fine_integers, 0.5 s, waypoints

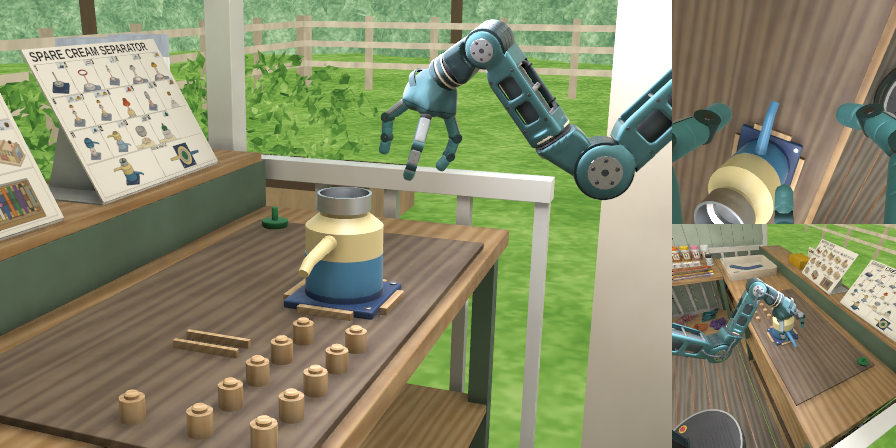R 611 -3 217, 28 -11 -95, -89 35 -30, 99, tips 0 -58 152, 50 29 152, -50 29 152. Base. Camera 322 1436 491, 27 -93 -26, -96 -28 0
61121,-255,21700,-16632,24322,-3693,9930,0,-5809,15249,5022,2899,15227,-5004,2889,15232,0,0,0

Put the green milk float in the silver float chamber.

61125,-26,21625,-16639,24326,-3700,9929,0,-5754,15246,4955,2893,15226,-4936,2882,15231,82,-5,-577
